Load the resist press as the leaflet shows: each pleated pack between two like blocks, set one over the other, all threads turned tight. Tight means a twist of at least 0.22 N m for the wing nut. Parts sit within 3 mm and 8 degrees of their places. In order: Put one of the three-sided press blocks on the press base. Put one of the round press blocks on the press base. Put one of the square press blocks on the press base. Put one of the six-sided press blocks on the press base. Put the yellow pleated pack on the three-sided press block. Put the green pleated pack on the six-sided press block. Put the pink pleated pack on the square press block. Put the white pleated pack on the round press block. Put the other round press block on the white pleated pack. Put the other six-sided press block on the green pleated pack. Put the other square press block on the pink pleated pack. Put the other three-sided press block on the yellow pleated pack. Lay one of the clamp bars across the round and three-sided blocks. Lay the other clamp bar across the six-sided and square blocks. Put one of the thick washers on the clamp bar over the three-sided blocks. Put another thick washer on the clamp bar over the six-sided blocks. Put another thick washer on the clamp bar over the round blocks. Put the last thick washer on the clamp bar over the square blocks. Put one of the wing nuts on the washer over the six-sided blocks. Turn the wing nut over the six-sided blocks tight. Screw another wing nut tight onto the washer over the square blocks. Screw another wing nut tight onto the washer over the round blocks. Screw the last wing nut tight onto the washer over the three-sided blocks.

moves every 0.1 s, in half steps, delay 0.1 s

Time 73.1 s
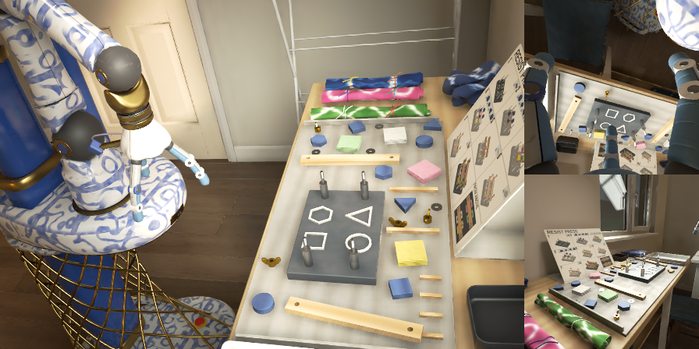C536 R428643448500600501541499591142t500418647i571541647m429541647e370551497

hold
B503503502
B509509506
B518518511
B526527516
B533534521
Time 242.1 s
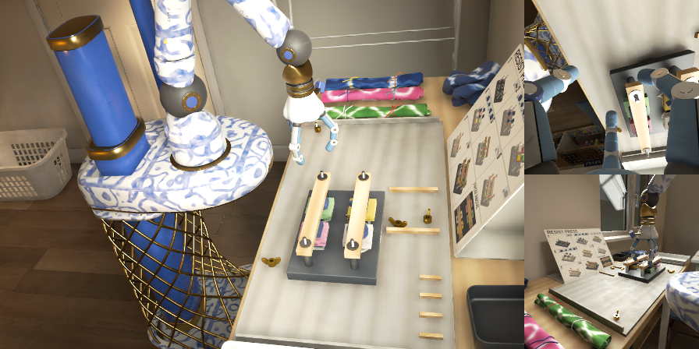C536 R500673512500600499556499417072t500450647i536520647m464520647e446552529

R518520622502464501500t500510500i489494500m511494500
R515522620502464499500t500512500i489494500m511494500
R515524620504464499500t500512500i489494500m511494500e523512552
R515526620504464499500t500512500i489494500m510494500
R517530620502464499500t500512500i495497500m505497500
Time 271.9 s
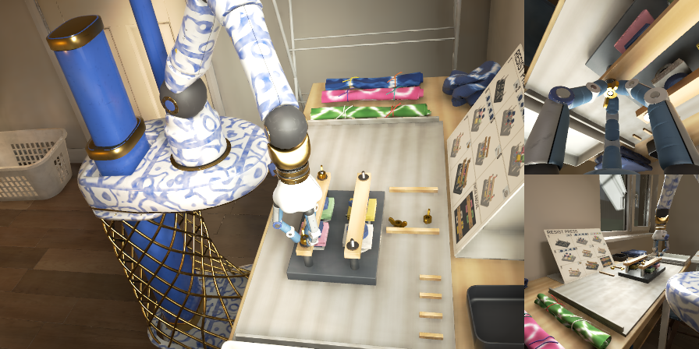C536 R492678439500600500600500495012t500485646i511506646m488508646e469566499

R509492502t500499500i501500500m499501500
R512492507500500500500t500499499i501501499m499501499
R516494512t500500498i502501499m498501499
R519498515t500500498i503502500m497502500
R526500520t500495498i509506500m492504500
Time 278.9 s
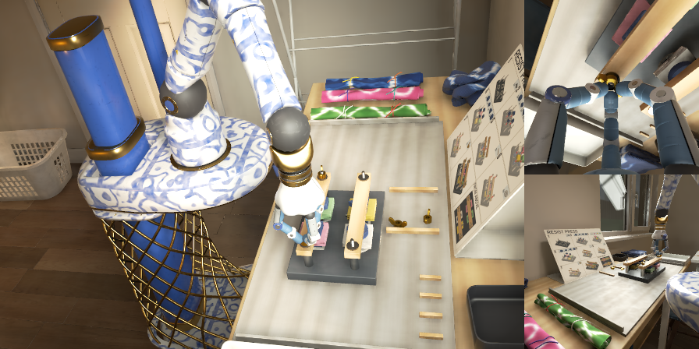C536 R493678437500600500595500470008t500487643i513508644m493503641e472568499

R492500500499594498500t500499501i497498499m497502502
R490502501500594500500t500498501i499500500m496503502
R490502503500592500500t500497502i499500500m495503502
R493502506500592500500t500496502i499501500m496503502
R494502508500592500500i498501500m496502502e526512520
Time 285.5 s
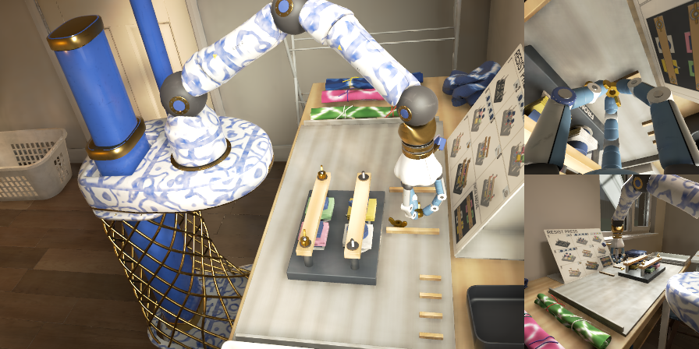C536 R548687458500600500544500410013t500486647i514508647m488506647e500589513

R411436434501406502500t500511494i486492492m514493492
R408444433501402502500
R406450431501400502500
R408460433501404502500t500510495e446466457
R416474439501412502500
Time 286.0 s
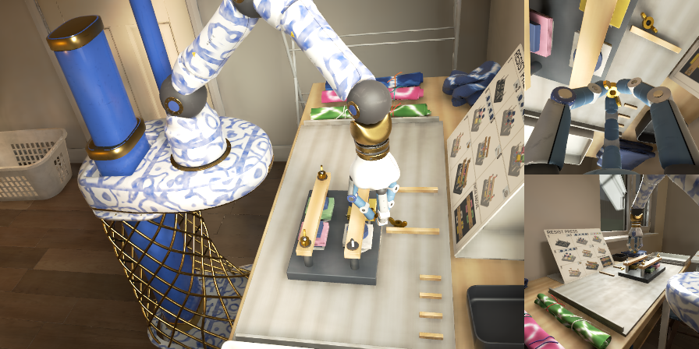C536 R524673440501600500598499479012t500487646i514508647m488507647e483575501

R439496455499436502500
R465510472499460502500
R485510490501482502500
hold
hold
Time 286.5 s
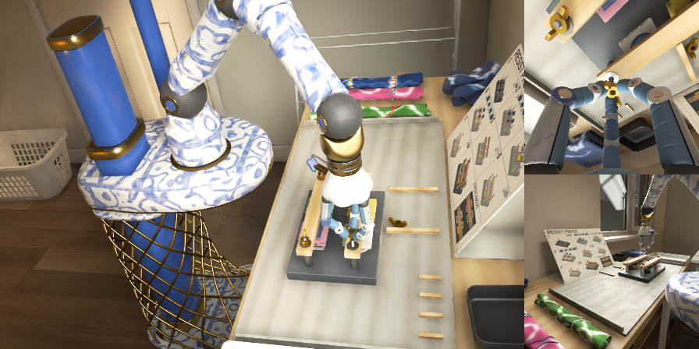C536 R515673433500600500599500513012t500487646i514508647m488507647e478573496

R500500500
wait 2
R498504501499500498500
R496508499501500496500
R498508499
R500508500
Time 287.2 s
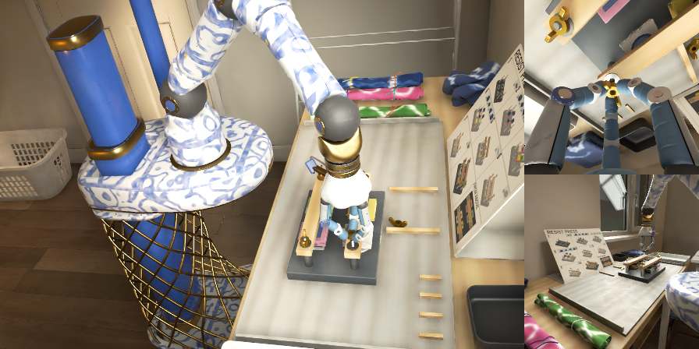C536 R514675433502600500599498513012t500487646i514508647m488507647e478573495

R501508502
R500508500
R500504500
hold
hold
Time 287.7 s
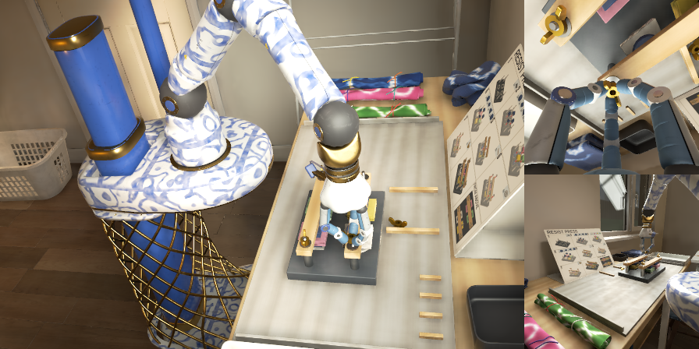C536 R514676433502600501599498513012t500487646i514508647m488507647e478574495

hold
R500506500i485492492
R500510500
R500510500
R500506500500502500500
R498502501500508500500
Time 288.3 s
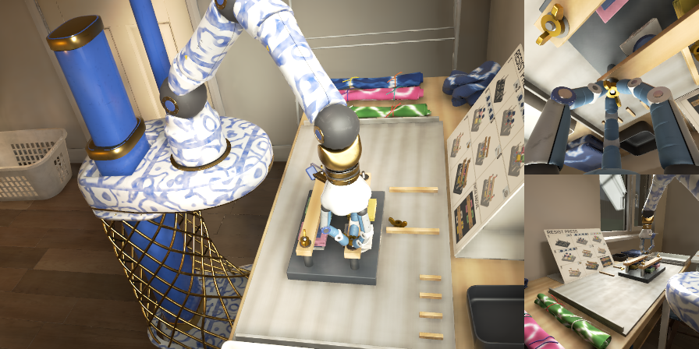C536 R515678433502600500599498512012t500487646i514508647m488507647e479575494

R499500502500518500500
R499500502500536500500
R499500502500552500500
R499500502500562500500
R499500502500566500500
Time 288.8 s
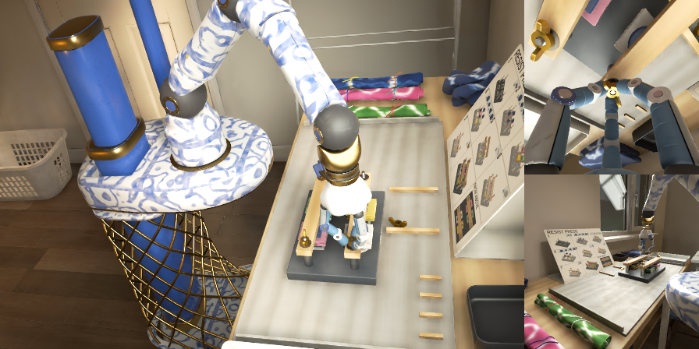C536 R514678433502600500598498482012t500487646i514508647m488507647e481575496

R499500504500566500500
R501500504500560500500
R501500502500538500500
hold
hold
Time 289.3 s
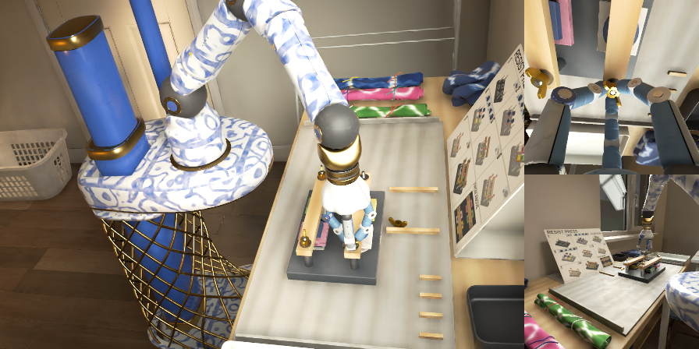C536 R514678433502600499579498439012t500487646i514508647m488507647e483576498

R503496495501500502500t500507497i489494494m511494494
R506492490503500503500t500502499i496498498m504498498
R507492488t500500499i500501500m500501500
R508492485t500500499i501501500m499502500
R506494486t500502498i502502500m497503500
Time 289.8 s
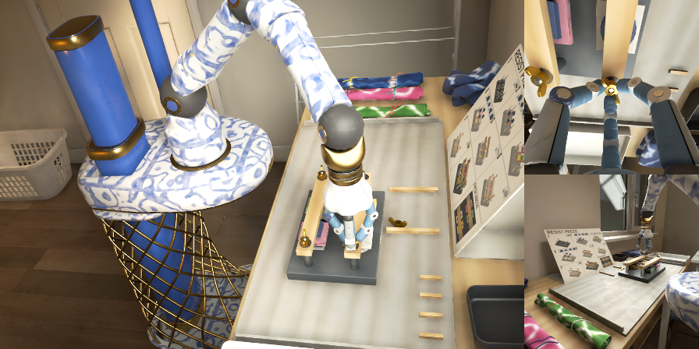C536 R515678432500600501579500439015t500482648i514508647m488506646e484578497

R509496489t500503498i503502500m497503500
R516498504t500501498i505503500m494504500e511506509
R526500518t500495498i509505500m490506500e513504517
R542502517498498501500t500490497i512507500m488507500
R554502506500494500500t500490497i509505500m490506500
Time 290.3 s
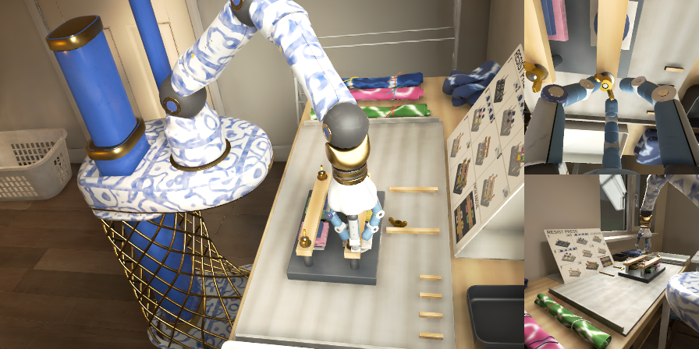C536 R519677432500600500579500439033t500473647i521512647m479512646e487580498

R546500485500494500500t500493498m494504500
R527500463499494498500
R504500455499494498500t500503499
R482500457499494498500t500505499
R461500474500492500500t500506500
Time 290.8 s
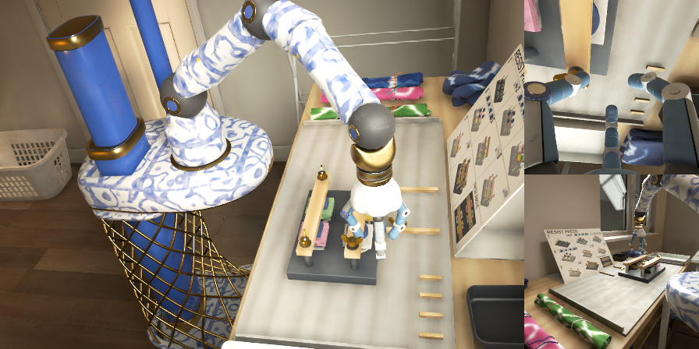C536 R526677426500600501583500444052t500462645i528516647m472516646e489586492

R450500493500492500500t500505500
R455500519498492501500t500502501
R470500540500494500500t500499502
R497500549500494500500t500497502
R521500546500494500500t500496502
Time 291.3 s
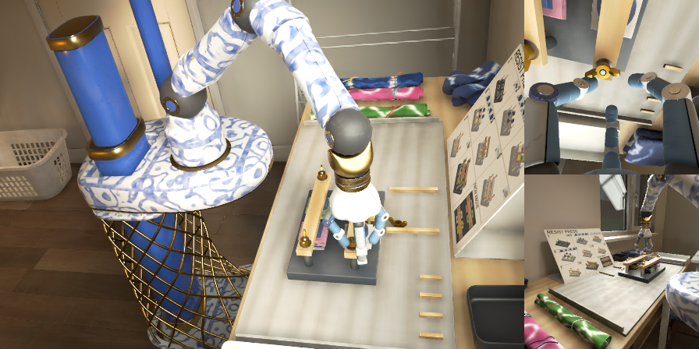C536 R517677429500600500586500449046t500471645i528516647m472516646e484579496

R540500530500494500500t500496502
R548500509500494500500t500497501
R543502482500492500500
R531502464500492500500t500502500
R506500455500494500500t500504499
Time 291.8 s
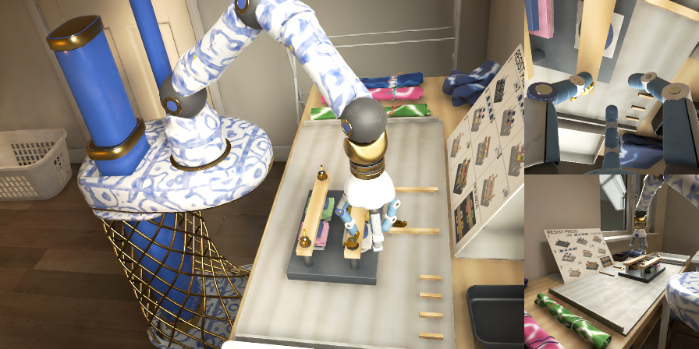C536 R526678432500600500589500455052t500463648i528516647m472516646e488583495

R482500457500494500500t500506499
R461500474500494500500t500505499
R452502493500494500500e484482502
R457500518499492498500e485472519
R471500537500492500500
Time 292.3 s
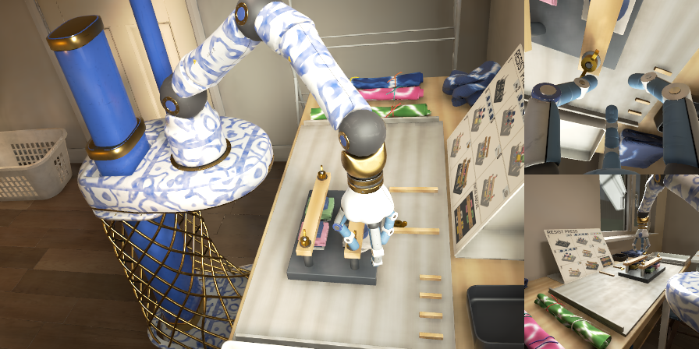C536 R520678426500600500592500460046t500472646i528516647m472516646e485581493

R495500549500494500500t500496500
R517500547500494500500t500496501
R538500531500494500500t500496501
R551500511500494500500t500498500
R546500485501494502500
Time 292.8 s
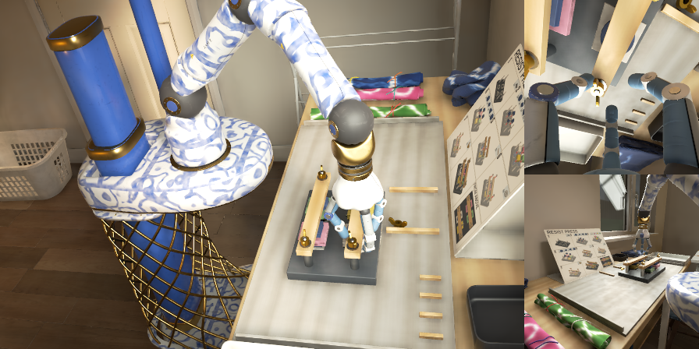C536 R522678435500600500594500466050t500466647i528516647m472516646e486579498

R529500465500494500500t500502499
R506500455499494498500t500504499
R484500457500492500500t500505499
R465500471500492500500t500505499
R452500491500494500500
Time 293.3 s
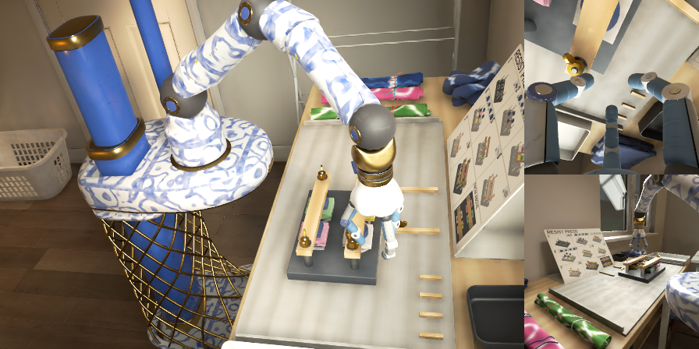C536 R526678427500600500596500472048t500469646i528516647m472516646e487584491

R453500517499494498500
R467502538500492500500t500497501
R493500548500492500500t500496502
R517500547500494500500t500495502
R538500531501494502500
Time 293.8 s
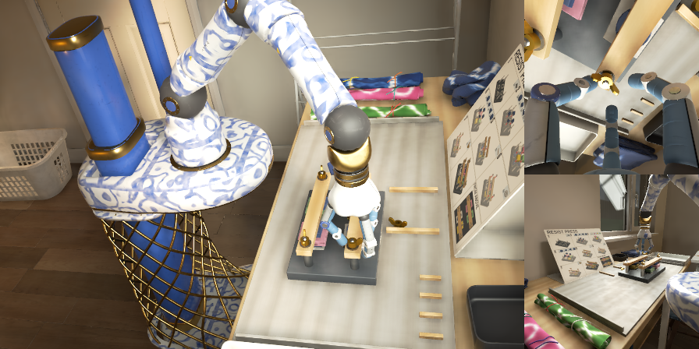C536 R518678434501600500598499478047t500469646i528516647m472516646e483577497

R549500513501494502500t500498500
R546502487500494500500
R532500466499494498500t500503499
R508500454499494498500t500505499
R483500455500494500500t500506499
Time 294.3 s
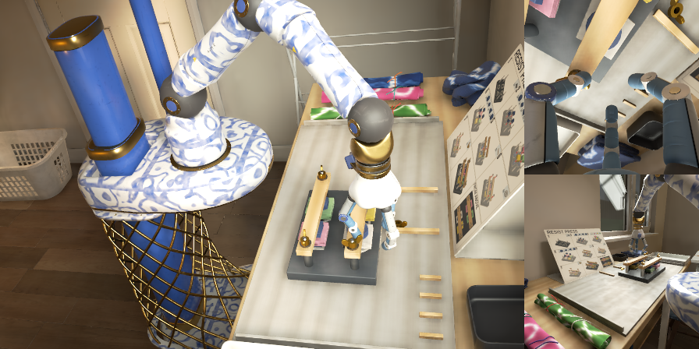C536 R528678432500600500599500484051t500464647i528516647m472516646e487583493

R463500471500492500500t500504499e492500486
R454500490
R459500510500496500500
R472500520t500497501
R486500516t500496501
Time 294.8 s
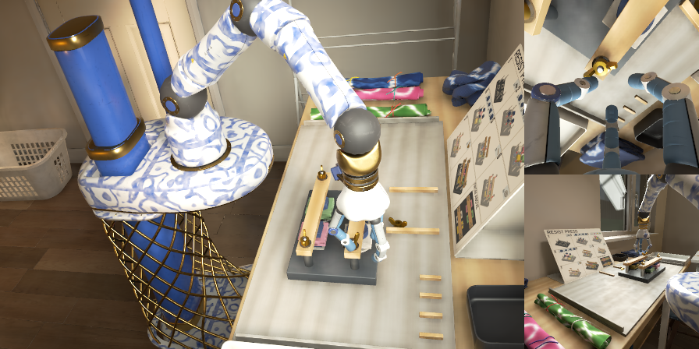C536 R519678429500600500599500488046t500472645i528516647m472516646e483579493

Rt500495501
R499500502t500495501
Rt500495501
R501500502500498500500t500500501i498498500m502499500
R497500503500480500500t500507501i493496500m507496500
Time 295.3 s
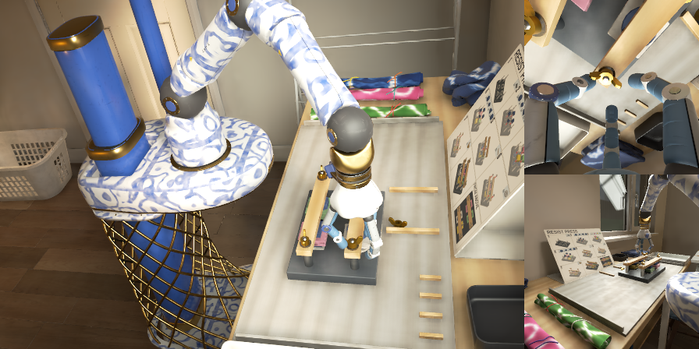C536 R518678430500600500599500489048t500468646i528516647m472516646e483579494

R493500504500462500500t500511500i490495500m510494500
R493500506500454500500t500509497i489494496m511494496
R495500505500454500500t500520491i475486486m525486487
R497498505500472500500t500501501i499499501m500500501
R498498501500490500500t500500501i498499500m500499501
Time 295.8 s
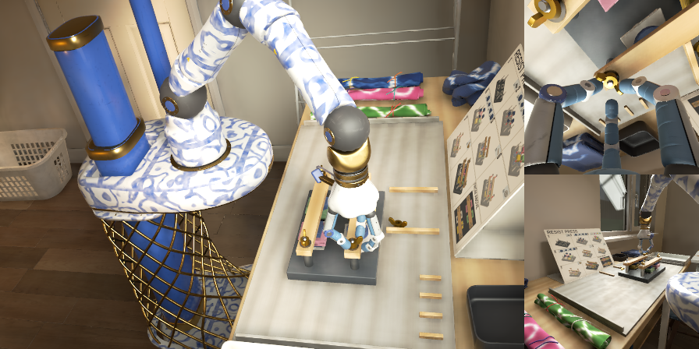C536 R517679432500600500597500523010t500485642i512508642m491505640e480577493

Rt500505498i491494495m504497498
R499502498500508500500t500511495i487492493m512493494
R498500499500540500500t500495503i506503504m494504504
R495500495500574500500t500492504i509504504
R493500496500590500500t500490504i510504504m487507506
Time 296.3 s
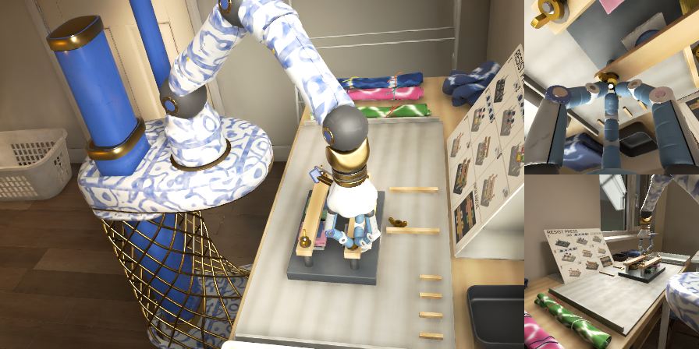C536 R516678431500600500600500505012t500484645i514508645m490506643e481577494

R491500498499594498500t500493502i505502501m495503502e521508517
R492500500499594498500t500498501i500500499
R492500502500594500500i498499499
R493500504500592500500
R493500506500594500500
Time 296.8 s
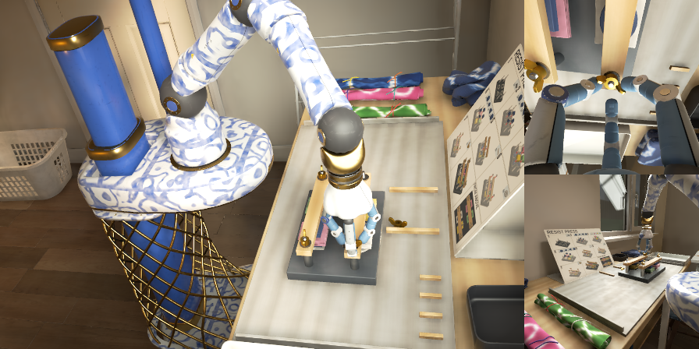C536 R514678431500600500568500426027t500478647i519511647m482510647e486579498

R494500508500594500500
R494500508500594500500t500500499i498500500
R496500509500594500500e522512525
R499500511499592498500e524514526
R501500510498578501500i495500499e519512522
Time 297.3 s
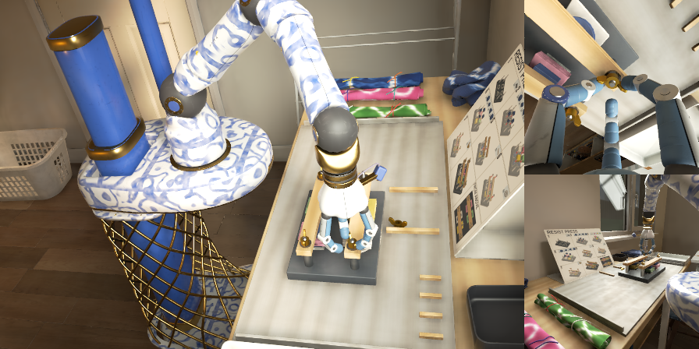C536 R512678432500600500487500401027t500479646i521511647m482510647e491582503

R500500508500560500500e513508515
R503500503500534500500t500498501i492500498
Ri490500497
Ri489500497
Ri488500497
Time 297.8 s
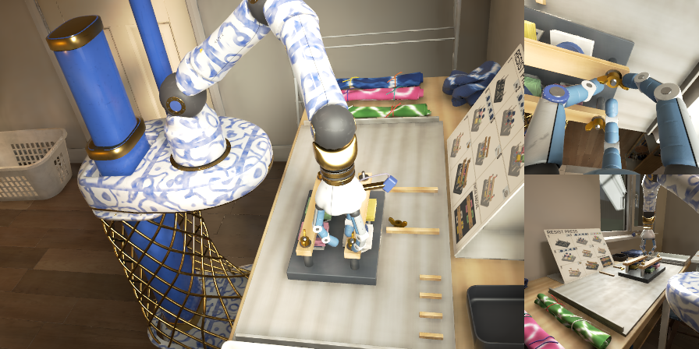C536 R512678434500600500453500412028t500480646i524510648m482510647e493583505

R504500499500496500500t500494501i489502496m497502500
R503498497500470500500t500487501i494505497m492504500
R505492496500448500500t500482501i498507497m491505500
R507478502500458500500t500482501i500507497m493504500
R512464511498478501500t500492500i504504499
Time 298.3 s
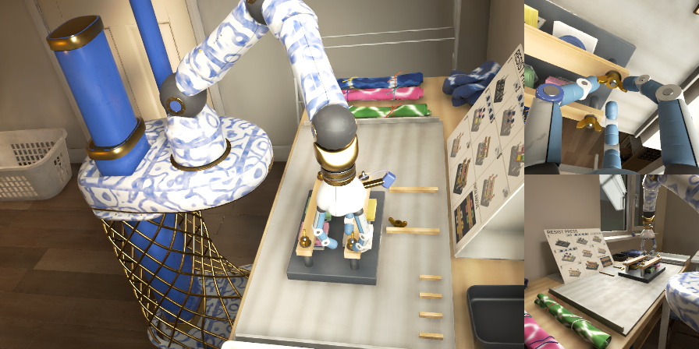C536 R512677433500600499476499403042t500466647i520515645m475514647e490581505

R535466534492480502500t500502500i506500501
R558476556484474502500t500506500i506499502
R573496573480466502500
R577518580480462502500
R576538578481464499500t500501500e516510570
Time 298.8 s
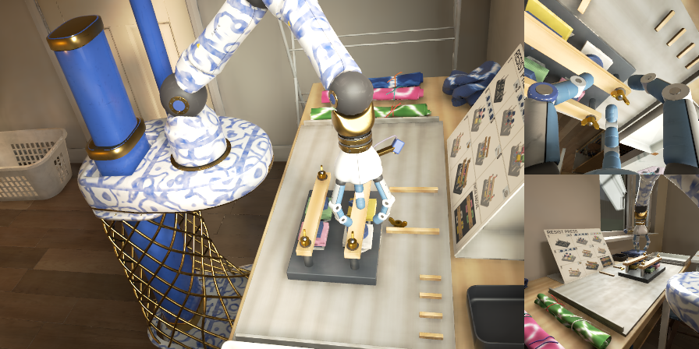C536 R526672446500599487501487401048t500467647i527516646m473516647e490576521

R572552571482466497500
R561562560484472496500
R547566547489478497500
R527558530493486498500
R512542513
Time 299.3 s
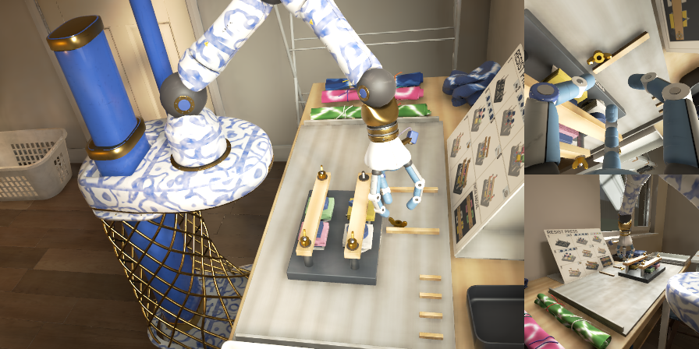C536 R541687462507596474526474407048t500468647i527516646m473516647e496583531

R503522503499498498500
hold
hold
R500498500500500500500
R500500500
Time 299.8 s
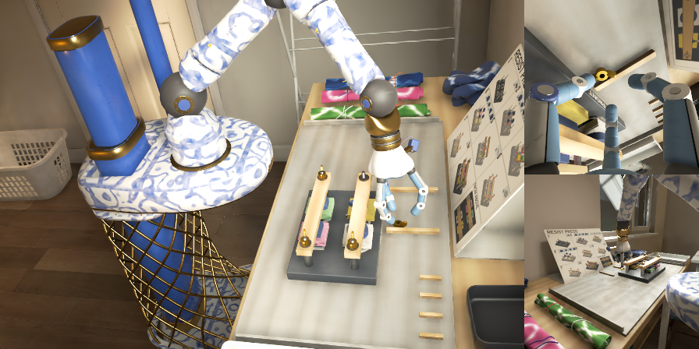C536 R542692463508596474527473408048t500468647i527516646m473516647e497584531

R498510501
R496522501
R498526499
R499524498
R500518500
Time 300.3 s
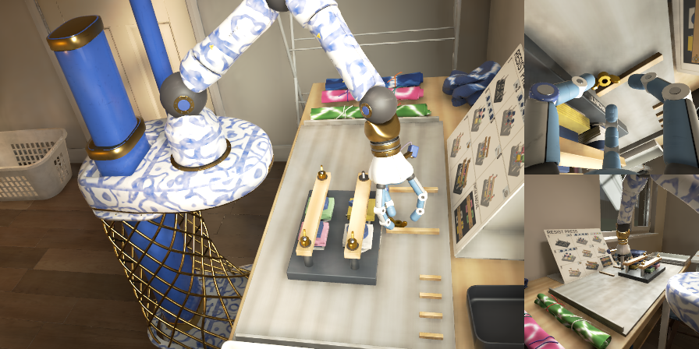C536 R542697463508596474527473408048t500468647i527516646m473516647e499586530

R500512500
R501504496
R502500491
R504500486
R508500483
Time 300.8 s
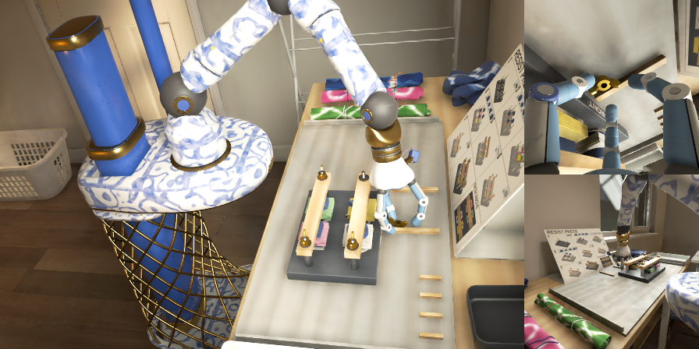C536 R542698461508596474527473408048t500468647i527516646m473516647e500587528

R510500485
R509500487
R507500490
R506500492t500502499
R503498495
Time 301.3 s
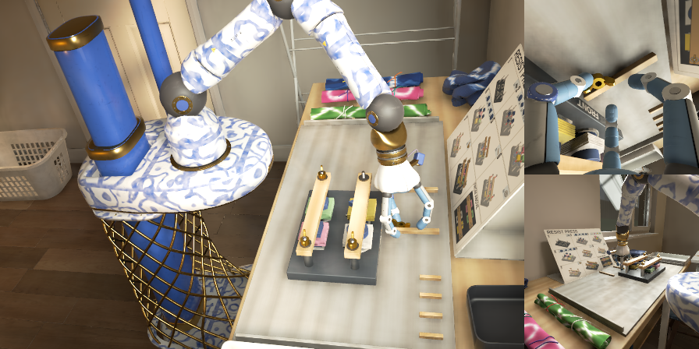C536 R544698458508596474527473408050t500465647i527516646m473516647e501589526

R499494498t500505499
R498484501
R498474501t500506499
R499472498t500506499
R499476498t500503499
